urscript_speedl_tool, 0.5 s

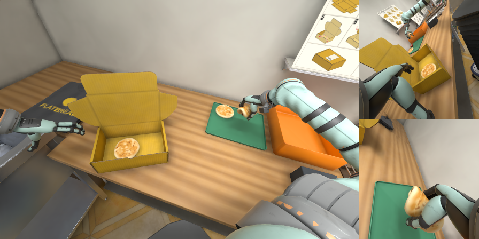R 314 417 459, 1 100 1, -40 -1 92, 34, tips 13 11 105, 18 56 106, 3 59 106. L -357 405 265, 7 100 4, -89 8 -46, 81, tips 13 31 89, 18 -110 90, 4 -110 91. Base. Head -32 40. Camera 1373, 5 72 69, 100 -6 0

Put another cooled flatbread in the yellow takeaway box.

speedl(in_tool([0.278, 0.031, -0.010, 0.01, -0.01, -0.54]), a=5) # right
rq_move(196) # right
set_thumb([0.000, 0.000, 0.000]) # right
set_index([0.000, 0.000, 0.000]) # right
set_middle([0.000, 0.000, 0.000]) # right
speedl(in_tool([0.000, 0.000, 0.000, 0.00, 0.00, 0.00]), a=5) # left
rq_move(0) # left
set_thumb([0.000, 0.000, 0.000]) # left
set_index([0.000, 0.000, 0.000]) # left
set_middle([0.000, 0.000, 0.000]) # left
set_base([0.000, 0.000, 0.000])
set_head([0.00, 0.00])
